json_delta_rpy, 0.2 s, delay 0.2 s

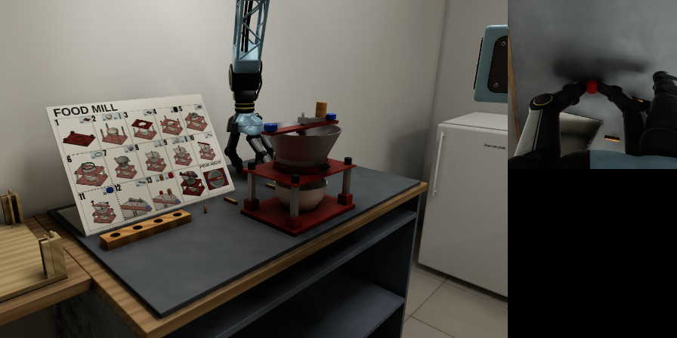R 764 -264 47, -1 -1 -100, -100 2 1, 16, tips 0 -22 175, 30 109 169, 0 18 177, -30 109 169. Base. Camera 175 722 393, 47 -83 -29, -87 -50 0

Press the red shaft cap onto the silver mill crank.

{"arm": {"position": {"x": -0.2, "y": -0.1, "z": 43.8}, "grip": 0.01, "index": {"index_x": 0.0, "index_y": -3.4, "index_z": 1.1}, "ring": {"ring_x": 0.0, "ring_y": -3.4, "ring_z": 2.1}}}
